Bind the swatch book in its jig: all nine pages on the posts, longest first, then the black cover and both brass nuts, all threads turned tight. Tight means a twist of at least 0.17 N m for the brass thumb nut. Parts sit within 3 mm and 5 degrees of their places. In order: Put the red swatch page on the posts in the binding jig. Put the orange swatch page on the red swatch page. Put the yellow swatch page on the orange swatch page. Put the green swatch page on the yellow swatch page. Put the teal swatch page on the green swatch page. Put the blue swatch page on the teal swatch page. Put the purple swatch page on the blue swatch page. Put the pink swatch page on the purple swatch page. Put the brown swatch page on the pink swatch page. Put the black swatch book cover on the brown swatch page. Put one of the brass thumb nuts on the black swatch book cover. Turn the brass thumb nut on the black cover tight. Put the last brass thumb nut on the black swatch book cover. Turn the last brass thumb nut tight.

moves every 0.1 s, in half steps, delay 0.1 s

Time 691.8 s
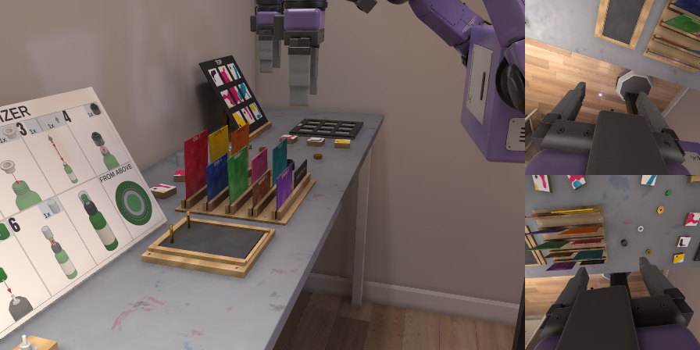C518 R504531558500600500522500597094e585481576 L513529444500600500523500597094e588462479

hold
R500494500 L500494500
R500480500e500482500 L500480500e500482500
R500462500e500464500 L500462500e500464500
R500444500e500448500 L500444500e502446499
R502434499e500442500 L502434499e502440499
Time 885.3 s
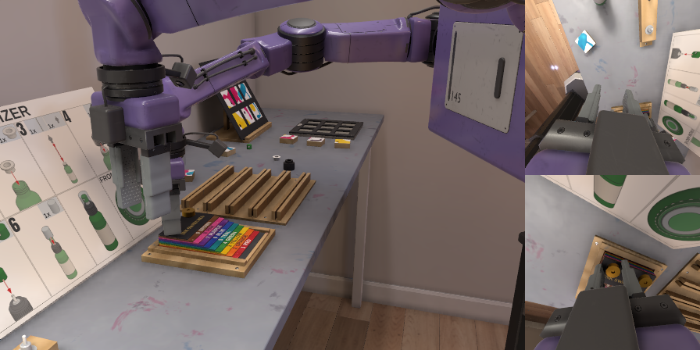C518 R456586452500600500456500590033e517514507 L461550384500600500425500566042e540482360

R500500500500348500500
R500500500500354500500
R500500500500394500500
R500500500500438500500
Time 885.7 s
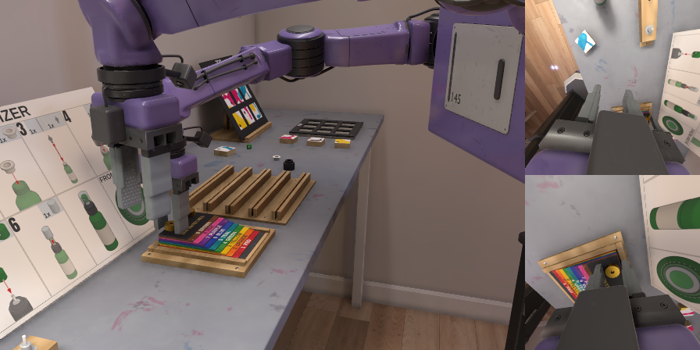C518 R456587452500600500406500533033e517517508 L461550384500600500424500566042e540482360

hold
hold
hold
hold
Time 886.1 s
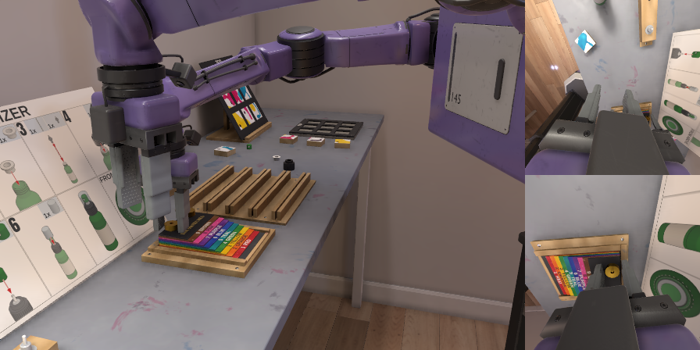C518 R456587452500600500403500522033e517517508 L461550384500600500424500566042e540482360

R500500500500546500477e503498503
R500498500500592500500
R500500500500632500500e499488498
R500500500500646500500
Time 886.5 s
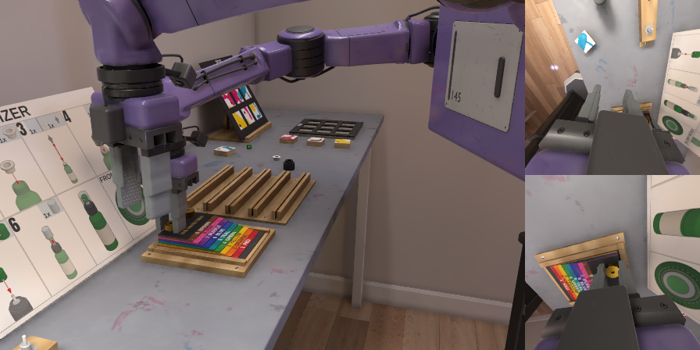C518 R456587452500600500417500556023e517516507 L461550384500600500424500566042e540482360

R500500500500652500500
R502498499500652500500e498482496
R502498499500652500500
R502498499500652500500
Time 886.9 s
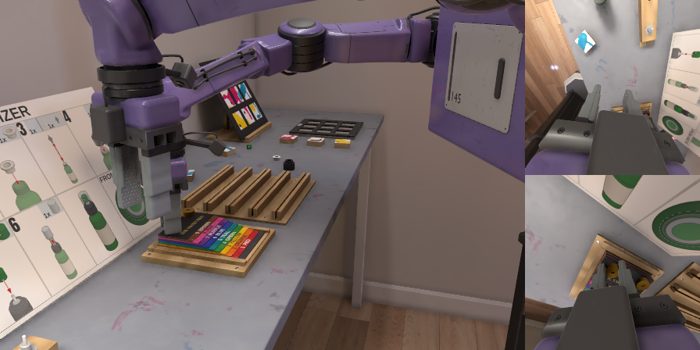C518 R456587452500600500485500599023e517513507 L461550384500600500424500566042e540482360

R500498500500652500500e500482494
R500498500499654498500
R500498500499654498500
R500498500499652498500e502476490
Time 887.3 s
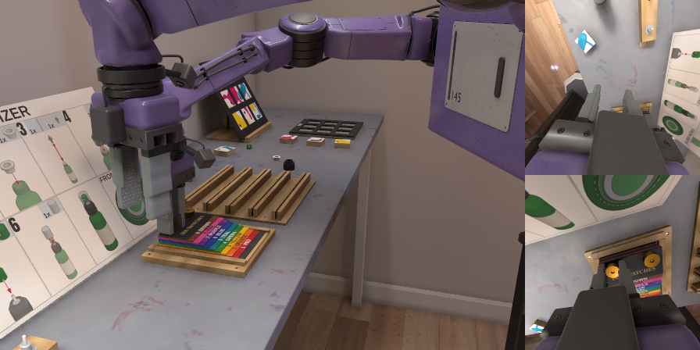C518 R456587452500600500563500578023e517510506 L461550384500600500424500566042e540482360

R500498500500652500500
R500498500500636500510e502482495
R500498500500560500504
R501500502500472500500
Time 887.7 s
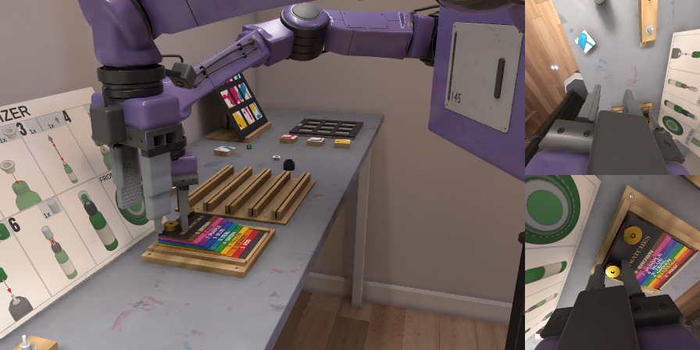C518 R456586451500600499599500517028e517506504 L461550384500600500424500566042e540482360

R501502502500398500505e499516509
R501500502500362500500
R500500500500350500500e499524509
R500500500501348502500
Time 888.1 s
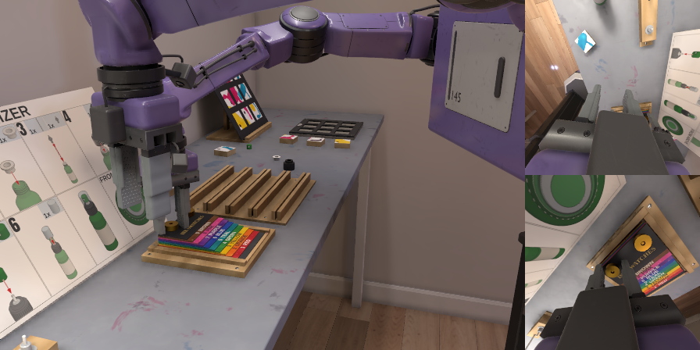C518 R457587452501600499571500571033e517509505 L461550384500600500424500566042e540482360

R500500500501348502500e498524510
R500500500501348502500
R500500500500348500500e500526506 Le500500500
R500500500500348500500
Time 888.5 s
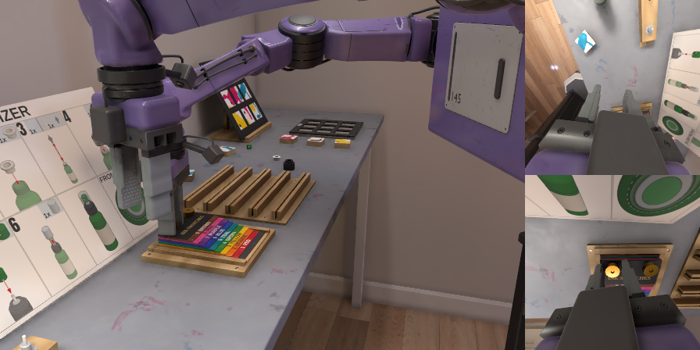C518 R456587451500600500496500600033e517512507 L461550384500600500424500566042e540482360

R501500502500348500500
R501500502500348500500e503522507
R500500500500348500500
R500500500501364502486
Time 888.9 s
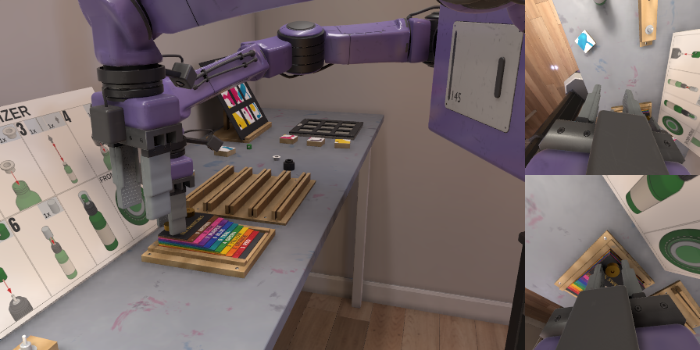C518 R457587452501600500423501564033e517516507 L461550384500600500424500566042e540482359

R500500500501440502500
R500500500500530500477e500496500
R501500502500602500500
R500500500500638500500e498490496
